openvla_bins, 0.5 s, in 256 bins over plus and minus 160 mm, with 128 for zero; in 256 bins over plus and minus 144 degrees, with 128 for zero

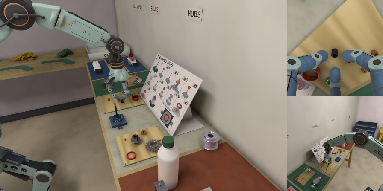R -111 0 923, 6 87 49, -62 -35 70, 27, tips 0 -21 147, 18 11 147, -18 11 147. Base. Camera 490, -6 -87 -48

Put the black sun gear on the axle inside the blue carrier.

129 143 136 128 128 128 49 128 128 128 128 128 128 128 128 128 128 128 128
